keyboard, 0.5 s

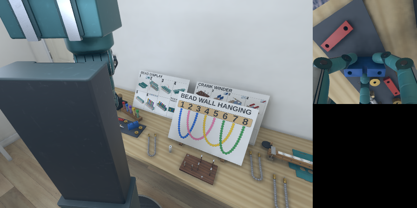R -404 700 925, 0 100 0, 100 0 9, 34, tips 0 -26 152, 22 13 152, -22 13 152. Base. Camera 738, -2 56 83, 100 3 0

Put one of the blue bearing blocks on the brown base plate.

> x15 thumb 0 6 0 index -7 -5 0 middle 4 -3 0
